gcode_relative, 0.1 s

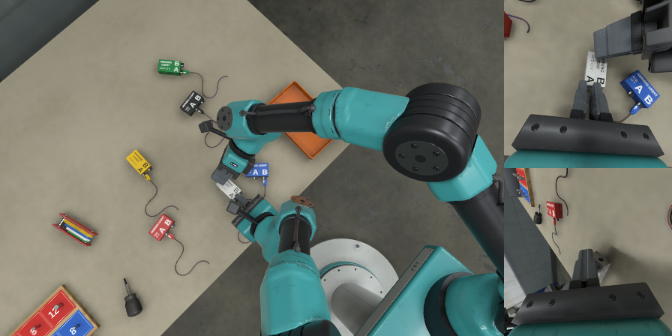R 679 5 839, 3 78 -63, 35 -59 -72, 0. L 599 21 827, 77 -3 -64, -4 -100 0, 9. Camera 538 47 1715, 11 -13 -99, -75 -67 1

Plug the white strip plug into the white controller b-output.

T2 G91 G1 X-0.4 Y-5.1 Z0.0 A0.0 B0.0 C0.0 S0.0
